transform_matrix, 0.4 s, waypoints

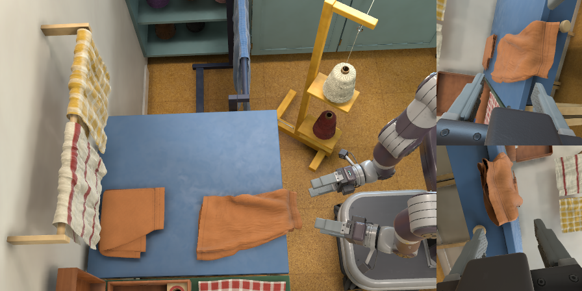R 424 -36 805, 97 24 -5, 5 1 100, 72. L 428 105 884, 90 -32 -30, -33 -4 -94, 72. Base. Camera 671 440 2246, 3 -40 -91, -100 3 -5
right matrix: -0.240 0.047 0.970 0.424 0.971 0.005 0.240 -0.036 0.006 0.999 -0.047 0.805; gripper: 0.072
left matrix: -0.289 -0.330 0.898 0.428 -0.947 -0.037 -0.318 0.105 0.138 -0.943 -0.302 0.884; gripper: 0.072
base: 0.000 0.000 0.000

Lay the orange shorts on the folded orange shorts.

right matrix: -0.240 0.040 0.970 0.425 0.971 0.007 0.240 -0.033 0.003 0.999 -0.040 0.804
left matrix: -0.238 -0.029 0.971 0.429 -0.971 -0.001 -0.238 0.075 0.008 -1.000 -0.028 0.806
